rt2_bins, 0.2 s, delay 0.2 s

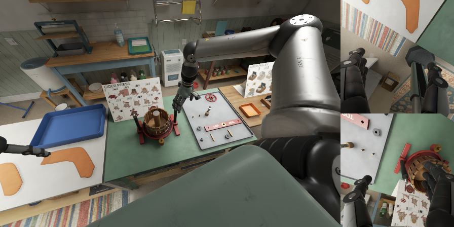R 536 -292 1078, 0 1 -100, -30 95 1, 111, tips 0 -66 145, 23 63 147, 0 63 147, -23 64 147. L 406 387 1217, -6 20 -98, 24 -95 -21, 126, tips 0 76 145, 23 -74 147, 0 -74 147, -23 -74 147. Base. Head -24 52. Camera 139 -14 1593, 55 -26 -79, -41 -91 1

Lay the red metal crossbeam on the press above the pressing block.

0 112 105 120 129 129 91 84 128 131 128 128 123 128 128 123 128 128 123 128 128 128 128 128 128 128 0 128 128 128 128 128 128 128 128 128 128 128 128 128 128 128 128 128
